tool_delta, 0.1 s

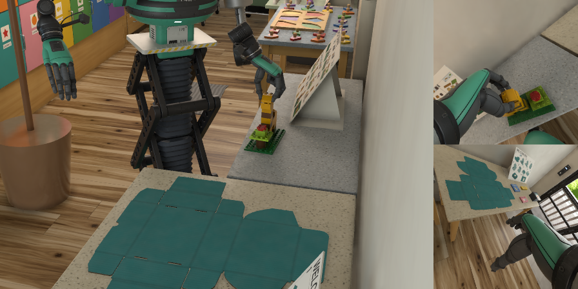R -412 577 1536, 0 100 0, 44 0 -90, 96, tips 15 -12 123, 21 106 124, 4 106 125, -13 107 122, -28 104 102. L 178 677 1753, 0 100 -1, -97 0 26, 25, tips 16 -24 125, 24 -64 126, 6 -64 125, -10 -43 56, -22 -41 51. Base. Camera 843, 1 44 90, 100 -2 0

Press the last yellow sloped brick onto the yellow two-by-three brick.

R500500500 L499501499501501505485t503466488i497519493m500515494r500500500l500500500 B500500500
